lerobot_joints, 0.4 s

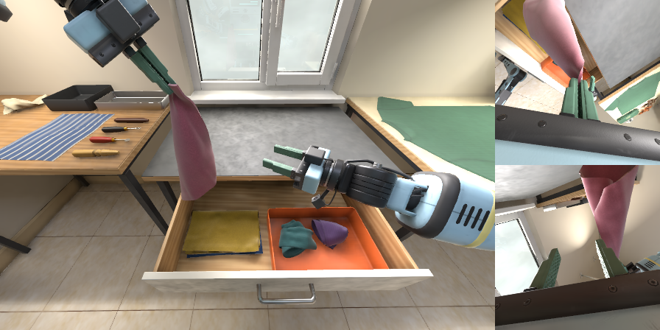R joints 103 54 -78 120 25 -7 50, 562 -66 343, 52 85 -7, -85 53 0, 55. L joints 153 39 -87 84 -59 85 95, 568 148 510, 13 -46 -88, 66 -61 43, 3. Torso joints 259. Base. Head 0 43. Camera 241 0 612, 73 0 -68, 0 -100 0
{"right_j1.pos": 102.8, "right_j2.pos": 54.4, "right_j3.pos": -77.9, "right_j4.pos": 119.7, "right_j5.pos": 25.3, "right_j6.pos": -7.1, "right_j7.pos": 49.8, "right_grip.pos": 50, "left_j1.pos": 152.7, "left_j2.pos": 39.1, "left_j3.pos": -86.5, "left_j4.pos": 84.0, "left_j5.pos": -58.9, "left_j6.pos": 85.5, "left_j7.pos": 95.1, "left_grip.pos": 2, "t1.pos": 259.2, "forward.pos": 0.0, "left.pos": 0.0, "turn_left.pos": 0.0, "pan.pos": -0.1, "tilt.pos": 43.0}

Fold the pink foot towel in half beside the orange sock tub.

{"right_j1.pos": 102.4, "right_j2.pos": 53.8, "right_j3.pos": -78.4, "right_j4.pos": 119.7, "right_j5.pos": 25.0, "right_j6.pos": -6.7, "right_j7.pos": 49.3, "right_grip.pos": 50, "left_j1.pos": 152.3, "left_j2.pos": 36.9, "left_j3.pos": -85.8, "left_j4.pos": 83.4, "left_j5.pos": -61.9, "left_j6.pos": 89.8, "left_j7.pos": 80.4, "left_grip.pos": 0, "t1.pos": 259.2, "forward.pos": 0.2, "left.pos": 0.0, "turn_left.pos": 0.0, "pan.pos": 0.0, "tilt.pos": 43.0}
